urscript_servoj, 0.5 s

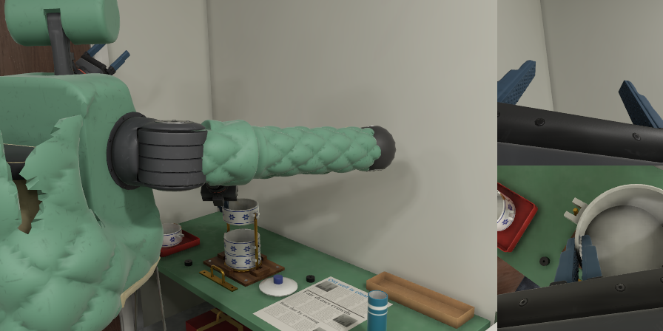R joints 82 33 -104 120 -142 69 81, 706 20 210, 56 19 -80, 34 -94 1, 6. L joints 25 29 16 134 57 -31 156, 656 376 732, 71 -36 60, -20 -93 -32, 110. Torso joints 836. Camera -752 -838 819, 85 45 -27, 45 -89 -3
servoj([1.4389, 0.5784, -1.8086, 2.0992, -2.4833, 1.2025, 1.4080]) # right
rq_move(240) # right
servoj([0.4308, 0.5143, 0.2737, 2.3425, 0.9932, -0.5328, 2.7264]) # left
rq_move(0) # left
set_torso([0.836])

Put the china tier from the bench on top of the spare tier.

servoj([1.4383, 0.5760, -1.8184, 2.0956, -2.4918, 1.2018, 1.4126]) # right
rq_move(255) # right
